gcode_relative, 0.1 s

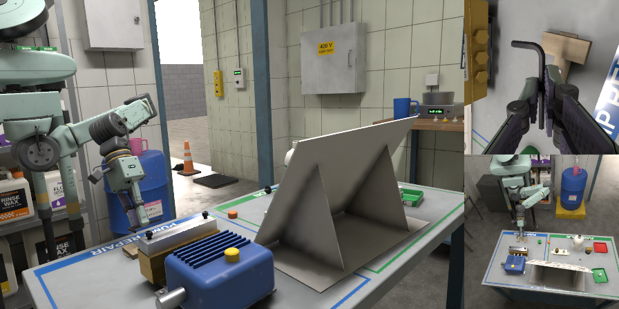R 664 30 68, 53 -11 -84, -85 3 -53, 5. Base. Camera 1292 -413 361, -60 77 -20, 80 60 -6

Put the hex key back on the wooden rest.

G91 G1 X-1.3 Y1.2 Z-8.0 A1.0 B0.2 C-1.9 S0.0
